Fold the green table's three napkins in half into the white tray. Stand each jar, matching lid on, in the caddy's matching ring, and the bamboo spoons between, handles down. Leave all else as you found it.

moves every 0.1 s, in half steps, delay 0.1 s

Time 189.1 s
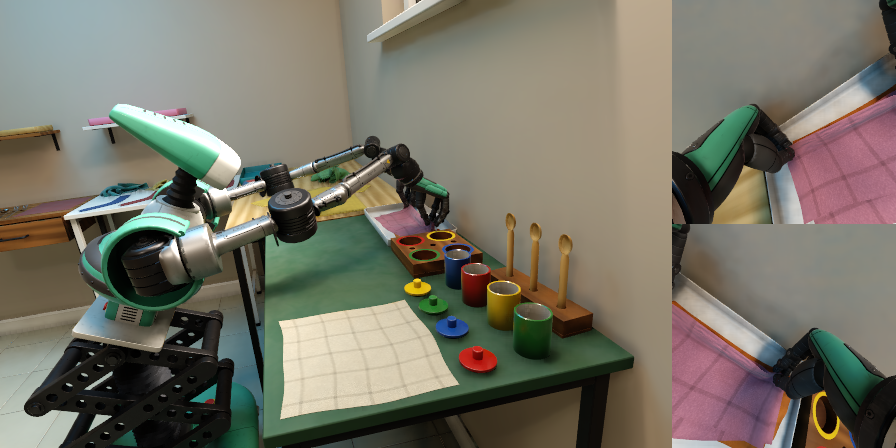C518 R559597516499600500599501515000t515532624i523545624m505545624r487547621l472549609e470565459 L551597565501600500401501484000t516465624i517451625m504455625r488453621l473451609e445568575

hold
hold
R503506499 L502506501
R503512499 L504512502
R498510499t501513496i498497498m499501499r500503501l500504500 L500510500t501488496i503507497m500499498r499497501l499497500
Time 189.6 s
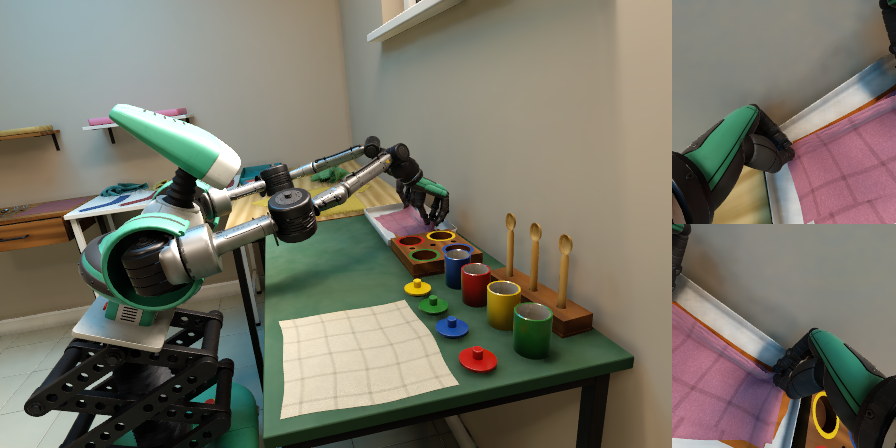C518 R559597516499600500599501515000t515533624i523545624m505545624r487547621l472549609e470565459 L551598565501600500401501484000t516465624i517451625m504455625r488453621l473451609e445568575

R494502499t500509499i498504501m499506501r500507500l500505500e508496484 L495502497t500492498i503501499m500495499r499494501l500495500
R490498497t500500501i500514502m499512501r500513500l500512501 L490498497t499502501i503489501m500487501r500490500l499489500e491494514
R488496497t500505500i500510501r500508500l500506500 L488498497t498499501i501493500m500491501l500494500
R492494498t500497501i499516500m500512501r500509500l500510500 L491494500t498506501i501488500m500488501r501492499l500490500
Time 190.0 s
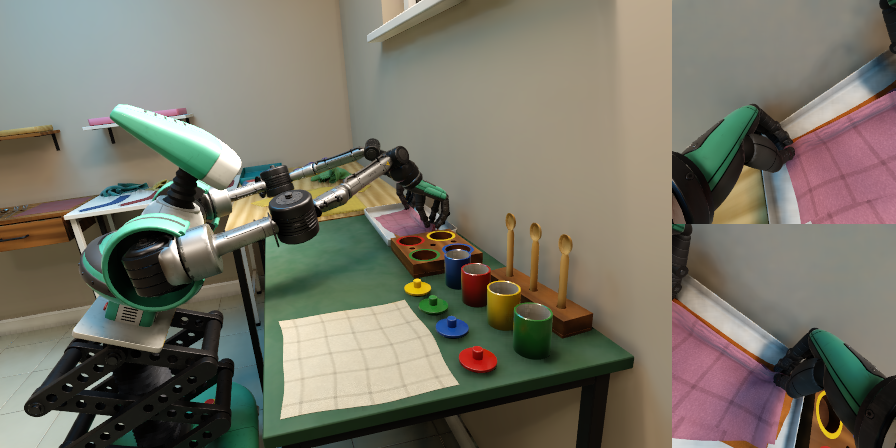C518 R559599516500600500599501515000t515535624i521549625m504551625r487553621l472554609e472565456 L550599565501600500401501484000t517463624i520448625m504449625r487448622l472446609e444569576

R496492498t500492500i499514499m500512500r500510500l501511499 L494494499t499509500i500489500m500489500r500491500l501489500
R498482499i500510500m500509500 L498482499r500490500l501492500
R500472500t500499500i500499500m500501500r500501500l500501500 L501472498t500501500i500501500m499500500r500498501l500499500
R497460501t500497500i500501500m500502500r500503500l500503500 L498460499t500503500i500498500m500498500r500496500l500497500
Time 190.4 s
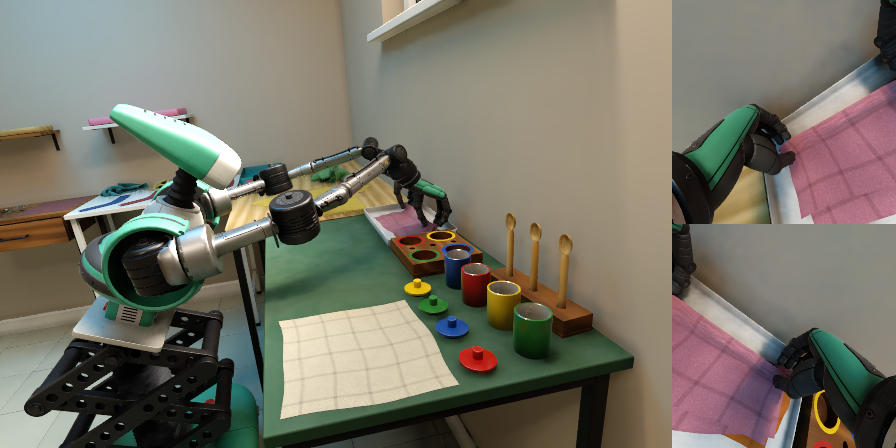C518 R558597515499600500599501515021t515529624i521566625m504565625r487566621l473567609e472564455 L549598565501600500401501484021t515471624i521434625m504435625r488436621l473433609e443567578

R494454499t500497500i500502500m500502500l500503500 L494454499
R484450497t500494500i500506500m500505500r500505500l500506500 L482448496t500505500i500494500m500494500r500494500l500493500
R470450492t500498500i500502500m500502500r500501500l500502500 L470448492t500501500i500499500m500498500r500498500l500498500
R454450489t500496500i500504500m500504500r500504500l500504500 L453450491t500505500i500496500m500495500r500495500l500495500
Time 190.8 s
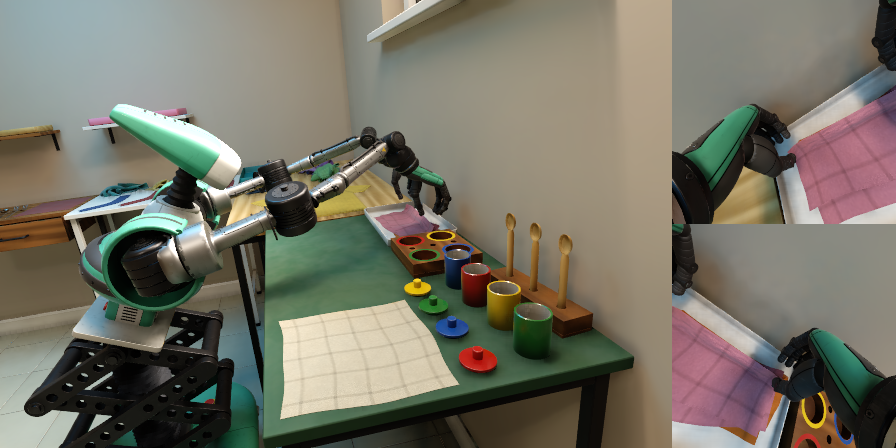C518 R556588515499600500599501516027t515526624i521568625m504568625r487568621l472571609e470560456 L548589564501600500401501484026t515474625i521432625m504433625r488432621l473430609e443564577

R445456484 L445458489
R461474490 L461474492
R485492495 L484490497
hold
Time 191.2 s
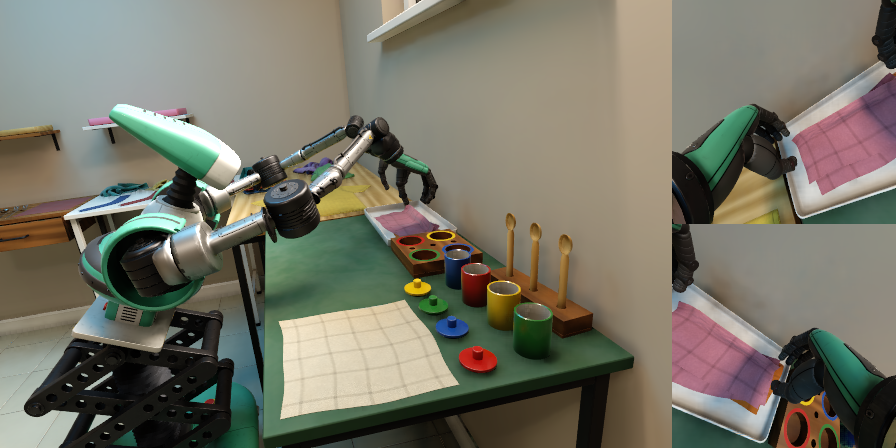C518 R547579514500600500599500515034t515522624i521571625m504571625r487572621l472574609e473557446 L539580563501600501401501484035t514478625i521429625m504428625r488428621l473426609e438562584

hold
R494496495 L494496495
R486494487i500501500m500501500r500501500 L486494487i500499500
R478494472 L475492474e487494514
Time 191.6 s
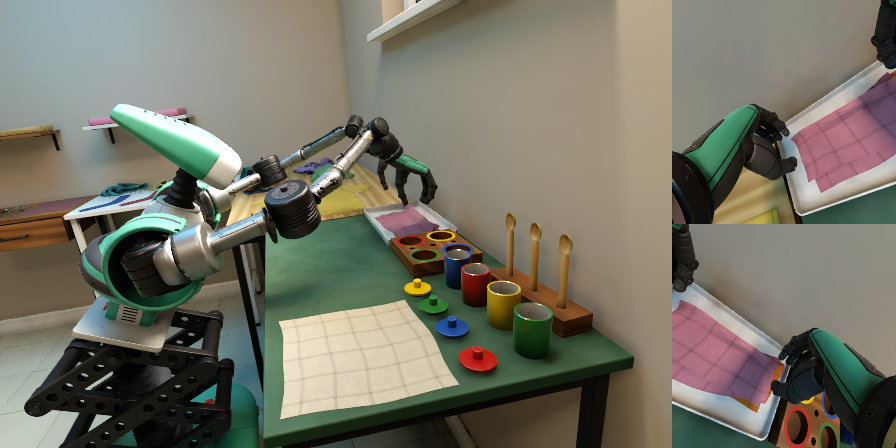C518 R547579513499600500599501515034t515522624i521572625m504572625r487572621l472574609e473558445 L538580563501600500401501484035t514478625i521428625m504428625r488427621l473425609e438562584

R469494458t500499500l500501500 L466492461m500499500r500499500l500499500e483492516
R458494449 L457490452
R453494441t500499500i500501500m500501500r500501500l500501500e505498422 L451490445t501501500i500499500
R452496439l500501500 L448492443
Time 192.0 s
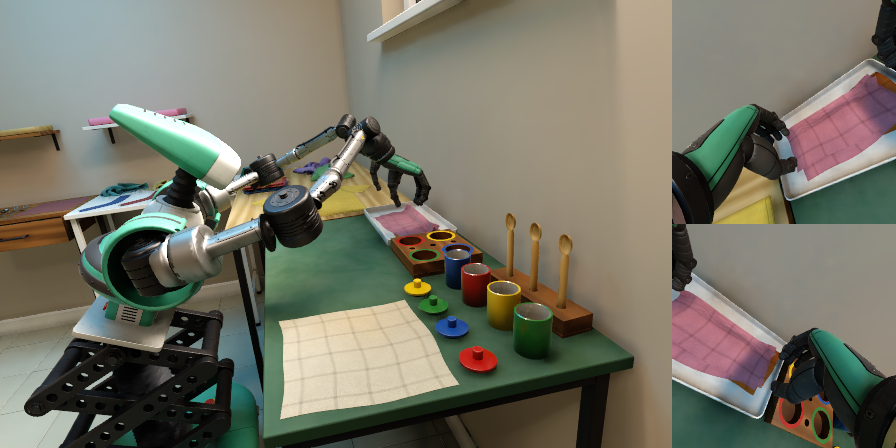C518 R540578506500600500599500515036t514521624i521573625m504573625r487573622l472575609e474558433 L531578556501600500401501484036t514479625i521427625m504427625r488427621l473425609e435561588

R454494440t501499500 L448492443r500499500
R453496441 L449494444
R453498441499498502500 L450498442
R453502441 L451500441499498502500e495490502
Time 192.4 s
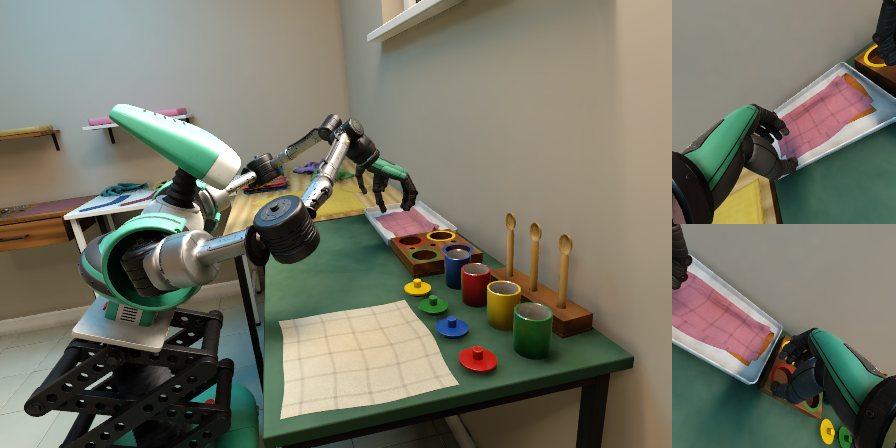C518 R529577494500600501599500515038t515521624i521574625m504573625r487574622l472576609e473559417 L519577545501600500401501484038t515480625i521427625m504427625r488426621l473425609e432561590

R454502440499496502500 L450502442
R454502440 L450504442499498502500
R453504441499496502500 L451506441500496500500
R455508442 L454508440
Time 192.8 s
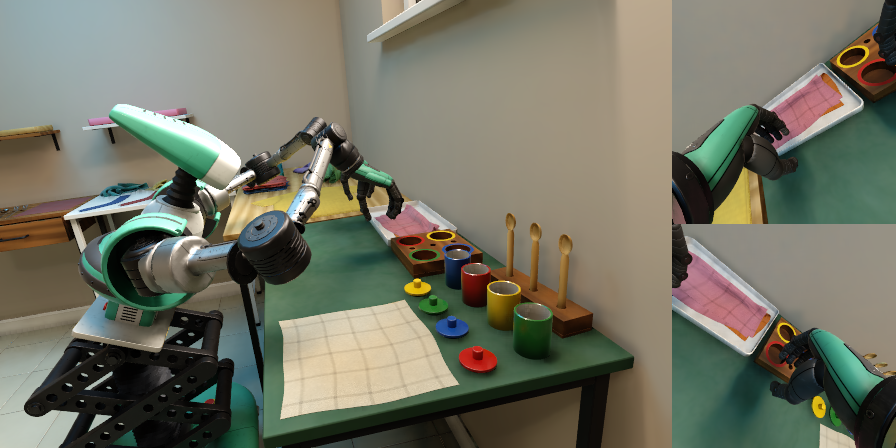C518 R519578482500600500598500517038t515520624i521574625m504574625r487574622l472576609e469562403 L508578533501600500402501483038t515480625i521427625m504427625r488426621l473425609e432559591

R457508443499496502500e470504439 L453510441499498502500
R459508447e469502445 L457510448499498502500
R464506456 L464508456
R476506468499498502500 L475506465500498500500e508490488
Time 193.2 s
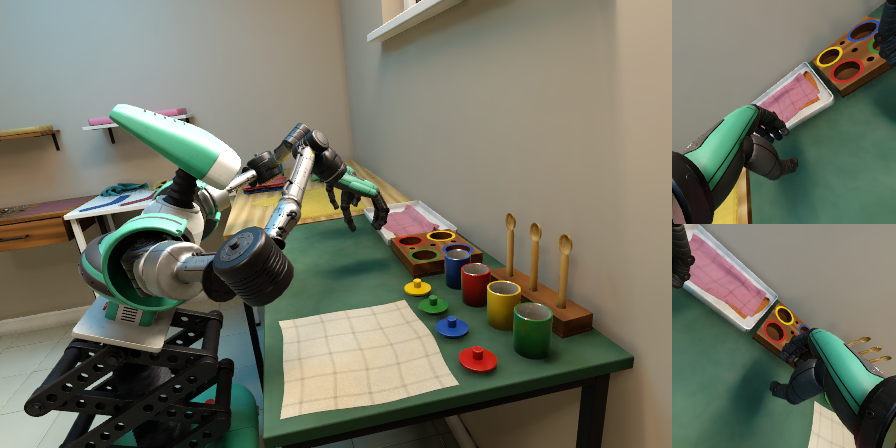C518 R509579471500600500598500520038t515520624i521574625m504574625r487574622l472576609e462564391 L498580522501600500402501480038t515480625i521427625m504427625r488426621l473425609e434559588

R485504481 L484504479
R493500492
hold
L500500500
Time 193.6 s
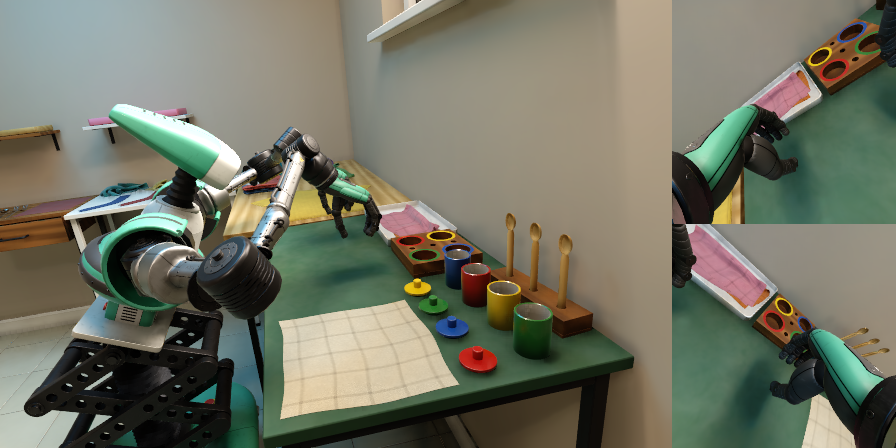C518 R505580467499600500598501521038t515520624i521574625m504574625r487574622l472576609e458565386 L494581517501600500402501479038t515480625i521427625m504427625r488426621l473425609e435558587

R500500500
hold
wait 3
R499500497
hold
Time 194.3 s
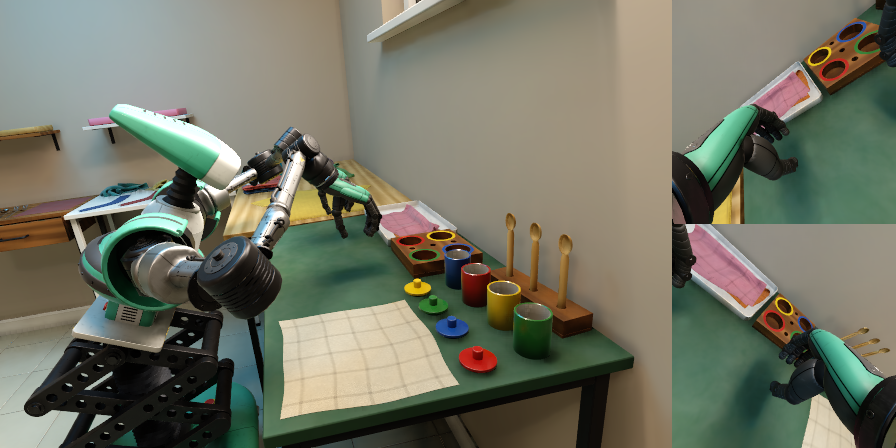C518 R505580467499600500598501521038t515520624i521574625m504574625r487574622l472576609e458565386 L494581517501600500402501479038t515480625i521427625m504427625r488426621l473425609e435558587

hold
hold
B500498500
B500491499
B499481498
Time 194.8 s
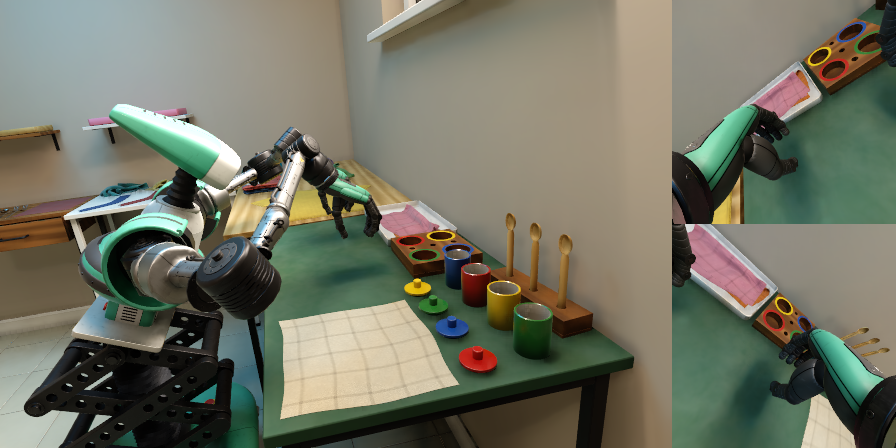C518 R505581466499600500598501521038t515520624i521574625m504574625r487574622l472576609e458565386 L494581517501600500402501479038t515480625i521427625m504427625r488426621l473425609e435558586

B498470498
R501500494 B497461497
B496453496
B496446496
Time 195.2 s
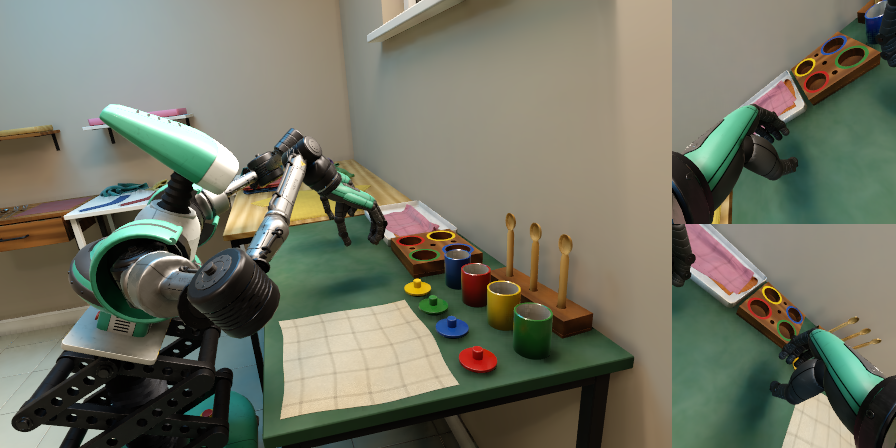C518 R506581452499600500598501520038t515520624i521574625m504574625r487574622l472576609e459565374 L496581502501600500402501480038t515480625i521427625m504427625r488426621l473425609e437558575

B496440496
B495436495
B495434494
B495433495
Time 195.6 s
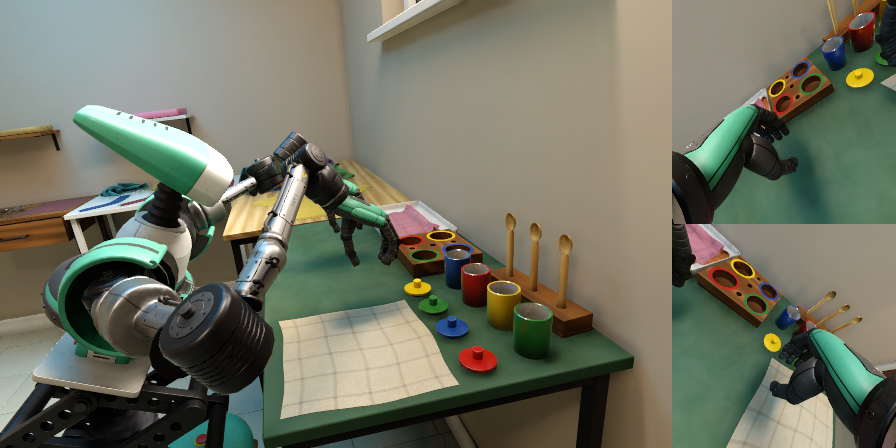C518 R509581424499600500598501518038t515520624i521574625m504574625r487574622l472576609e461565348 L500581474501600500402501482038t515480625i521427625m504427625r488426621l473425609e442558549

B495434495
B495437495
B496441495
B496447496
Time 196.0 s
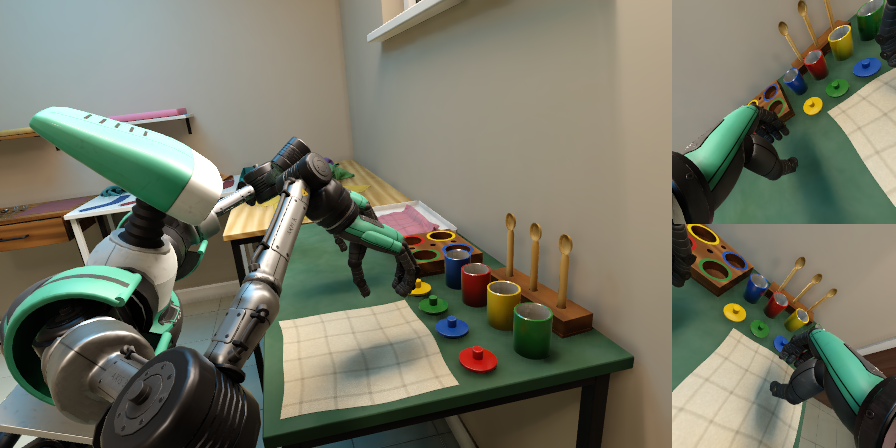C518 R512581394499600500599501517038t515520624i521574625m504574625r487574622l472576609e462565319 L503581444501600500401501483038t515480625i521427625m504427625r488426621l473425609e446558520

B497454496
B497462497
B498470498
B499480498
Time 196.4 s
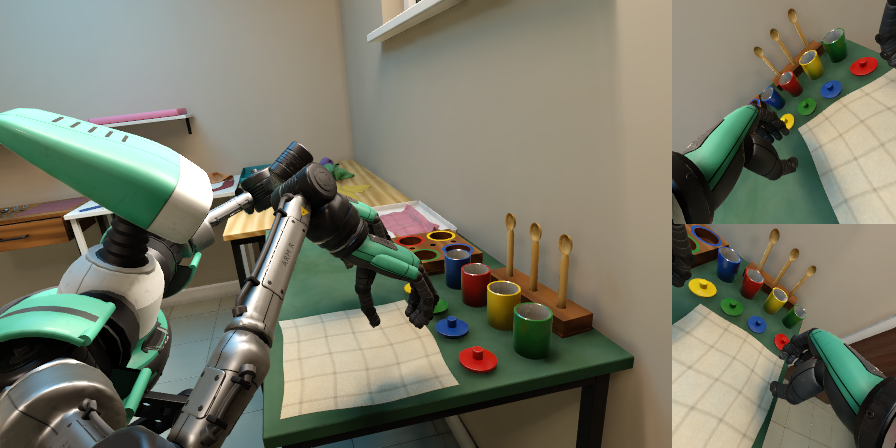C518 R514581374499600500599501516038t515520624i521574625m504574625r487574622l472576609e463565297 L505581424501600500401501484038t515480625i521427625m504427625r488426621l473425609e449558499

B500491499
hold
hold
hold
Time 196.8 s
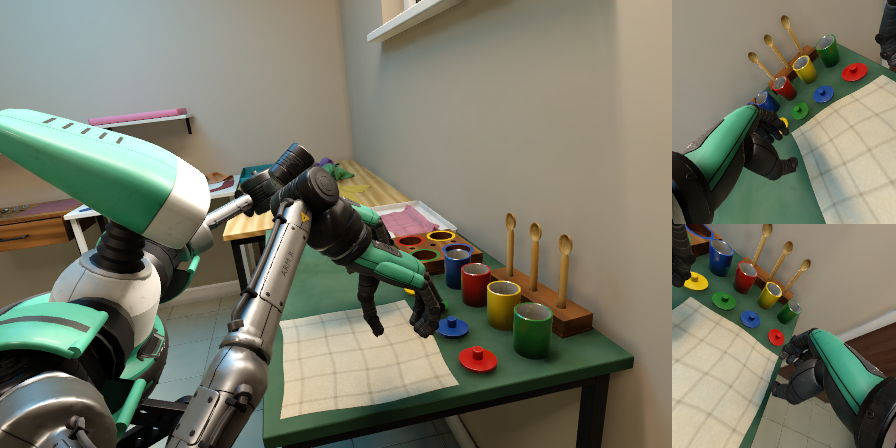C518 R514581370499600500599501516038t515520624i521574625m504574625r487574622l472576609e464565292 L505581421501600500401501484038t515480625i521427625m504427625r488426621l473425609e450558493

hold
hold
hold
hold
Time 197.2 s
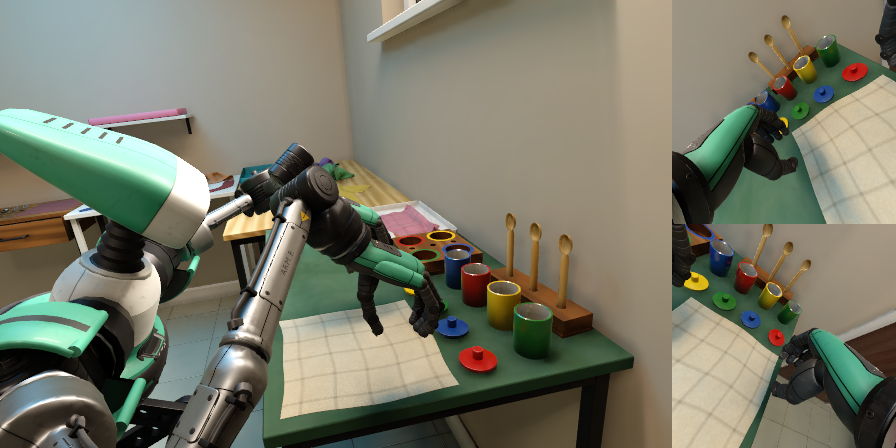C518 R514581370499600500599501516038t515520624i521574625m504574625r487574622l472576609e464565292 L505581421501600500401501484038t515480625i521427625m504427625r488426621l473425609e450558493

R496502500 L496502500
R490506498 L490506498
R483514495501500498500 L483514495
R475522493 L477522492
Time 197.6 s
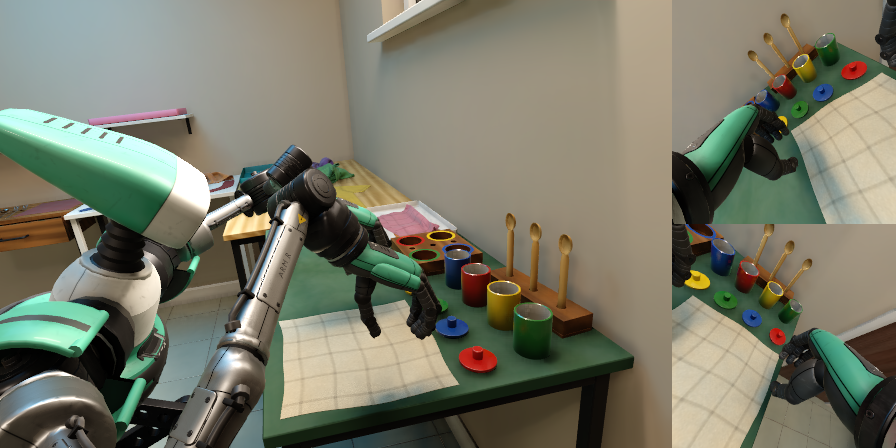C518 R513582370499600500599501516038t515520624i521574625m504574625r487574622l472576609e463565292 L504582421501600500401501484038t515480625i521427625m504427625r488426621l473425609e450558494

R471530492500500496500 L473530493
R471534492 L473534493
R474536495502500496500 L475538493
R476538496502500496500 L476540494
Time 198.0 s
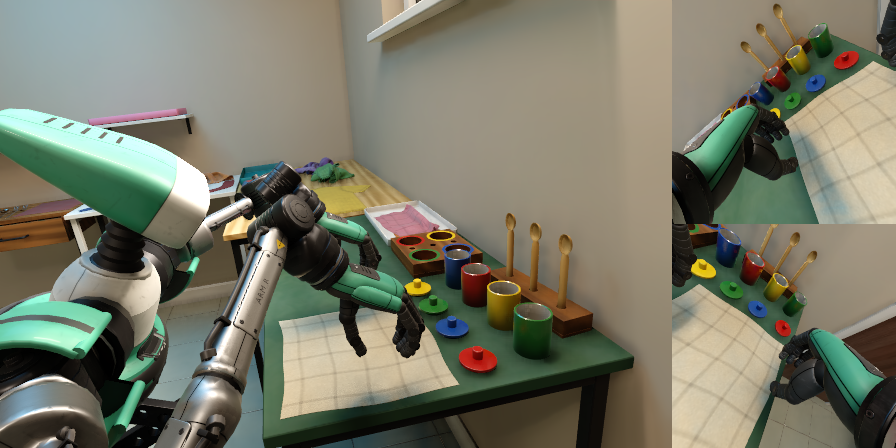C518 R507588369502600500599498516038t515520624i521574625m504574625r487574622l472576609e460568288 L499589419501600500401501484038t515480625i521427625m504427625r488426621l473425609e450560495

R480540496 L481540494
R485540496 L485540496
R488538497500500500500 L489538495e498510506
R493534497 L493536497
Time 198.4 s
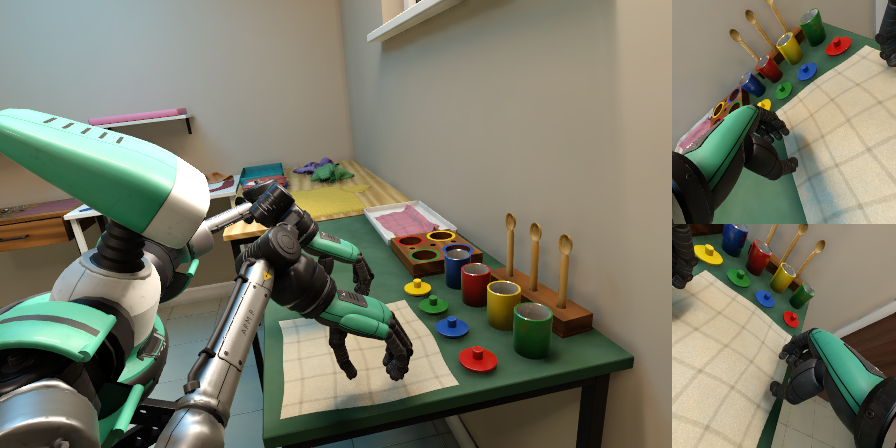C518 R503597368504600501599496516038t515520624i521574625m504574625r487574622l472576609e456571284 L495597419501600500401501484038t515480625i521427625m504427625r488426621l473425609e449564497

R496524498 L494524498
R497514501 L496516498
hold
hold
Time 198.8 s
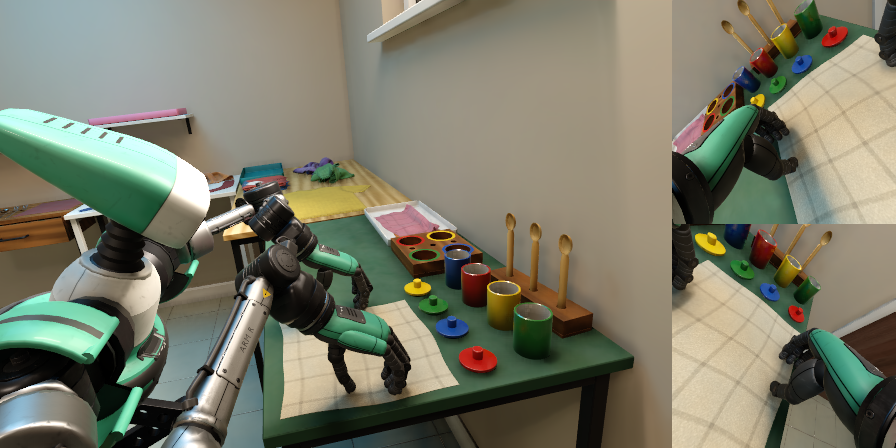C518 R502601368504600500599496516038t515520624i521574625m504574625r487574622l472576609e455573283 L494602418501600500401501484038t515480625i521427625m504427625r488426621l473425609e449566497

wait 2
R500500500
R500504500 L500504500
R498508499 L500508500
R498510499 L500510500
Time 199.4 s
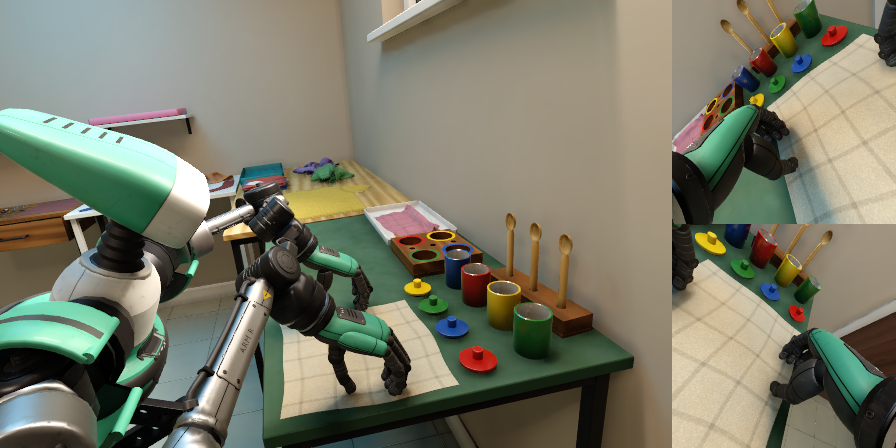C518 R502602368504600500599496516038t515520624i521574625m504574625r487574622l472576609e455573283 L494603418501600500401501484038t515480625i521427625m504427625r488426621l473425609e449566497

R500510500 L497510501
Rt500499500
L502510501
R501512498 L502510501t500502500
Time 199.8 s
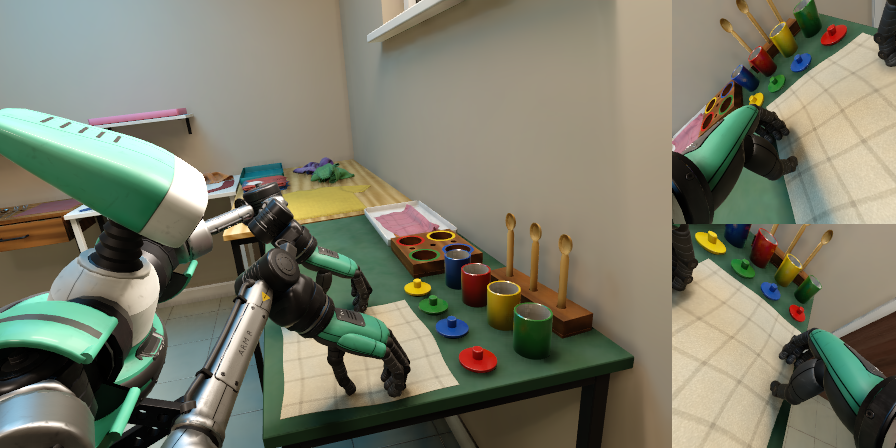C518 R502602368504600501599496516037t515521624i521574625m504574625r487574622l472576609e455573283 L493603418501600500401501484037t515478624i521427625m504427625r488426621l473425609e449567497

L502510501501500498500t500502500
Lm500499500
Rt499498501 Lt500502501
R502510501t499500501i500498500m500497500r500497500l500497500 Lt500500501i500503500m500503500r500502500l500502500
Rt500503501i500496500m500495500r500495500l500494500 Lt500497501i500505500m500505500r500505500l500504500
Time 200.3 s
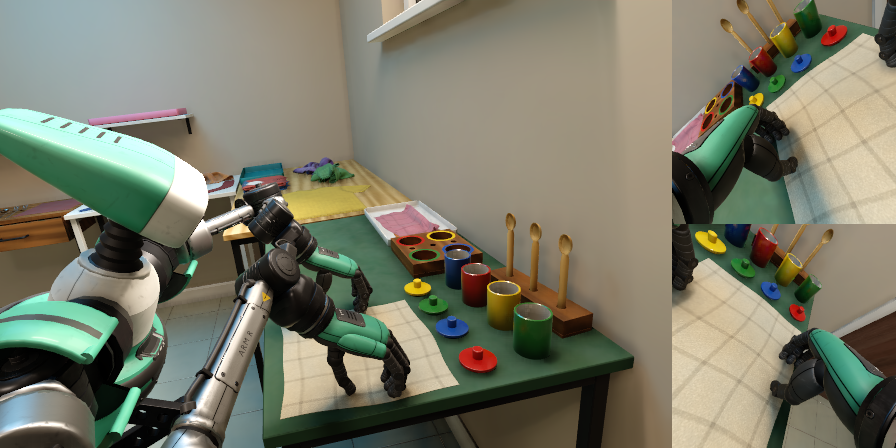C518 R502602368504600501599496516037t515521624i521574625m504574625r487574622l472576609e455573283 L494603418501600500401501484037t515479624i521427625m504427625r488426621l473425609e449567497

R503510499t500504500i500496500 L502510501501500498500i500505500
R504510500t500505500i500496500m500495500r500495500l500495500 L504510502t500496500i500505500m500505500r500505500l500504500
R508510501t500505500i500496500m500495500r500495500l500495500 L507510503t500495500i500505500m500505500r500505500l500505500
R508510501t500501500i500496500m500495500r500495500l500495500 L509510504i500505500m500505500
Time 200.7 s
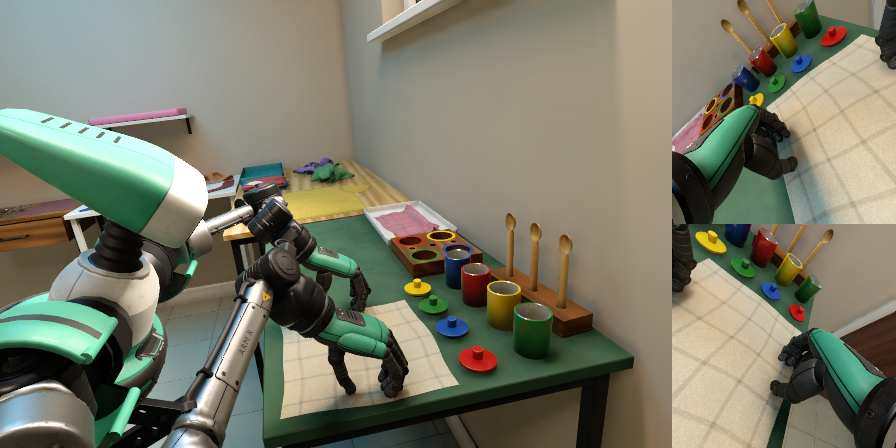C518 R502602368504600501599496516032t515521625i521569625m504568625r487569622l472570609e455573283 L493603418502600499401501484031t515478625i521432625m504432625r488431621l473429609e449567498

R509510499i500496500m500495500r500495500l500495500 L509510504t500499500i500506500m500505500r500505500l500505500
R509512499i500496500m500495500r500495500l501495500 L509510504i500506500m500505500r500505500l500505500
R508510501i500496500m500495500r500495500l501495500 L509510504i500506500m500505500l500505500
R508510501i500496500m500495500r500495500l500495500 Li500506500m500505500r500505500l500505500
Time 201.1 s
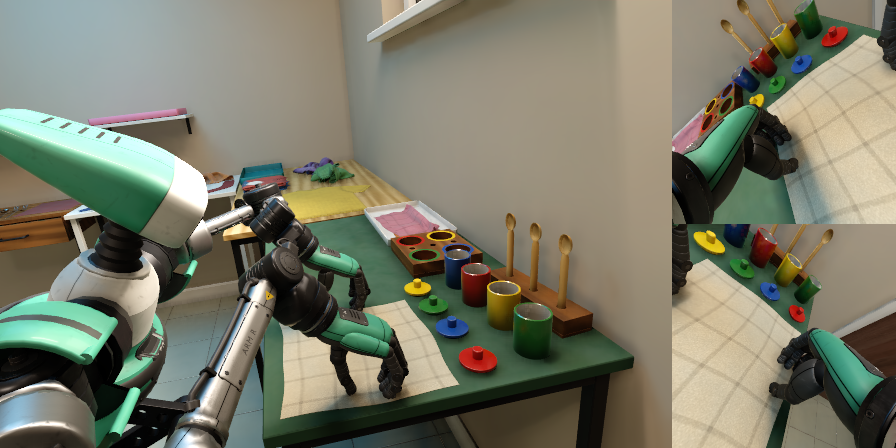C518 R503602368504600501599496516030t516518625i521564625m504562625r487563622l472564609e455573283 L494603418501600499401501484028t515481625i521439626m504438625r488437621l473435609e449567498

Ri500495500m500495500r500495500l500495500 L507510503i500506500m500505500r500505500l500506500
Ri500495500m500495500r500495500l500495500 Li500506500m500505500r500505500l500506500
Ri500495500m500495500r500495500l500495500 Li500506500m500505500r500505500l500506500
Ri500495500m500495500r500495500l500495500 Li500506499m500505500r500505500l500506500
